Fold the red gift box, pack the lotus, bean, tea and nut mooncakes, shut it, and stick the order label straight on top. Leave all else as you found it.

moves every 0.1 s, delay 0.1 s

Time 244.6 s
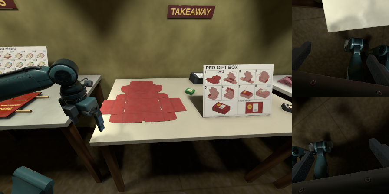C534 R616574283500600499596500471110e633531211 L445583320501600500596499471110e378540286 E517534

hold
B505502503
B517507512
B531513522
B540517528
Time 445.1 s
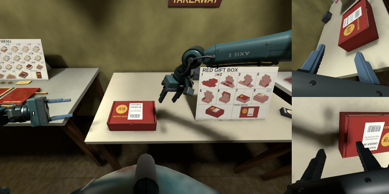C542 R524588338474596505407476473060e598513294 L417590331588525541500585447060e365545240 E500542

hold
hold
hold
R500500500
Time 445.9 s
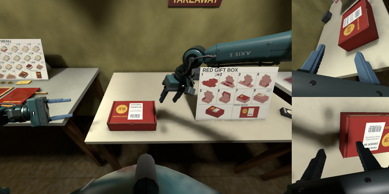C542 R524588337474597505407477473060e598513294 L417591331588525541500585447060e365545240 E500542

hold
hold
hold
hold
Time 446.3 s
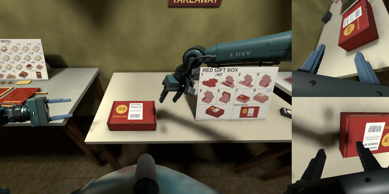C542 R524588337474597505406477473060e598513294 L417591331588525541500585447060e365545240 E500542

done
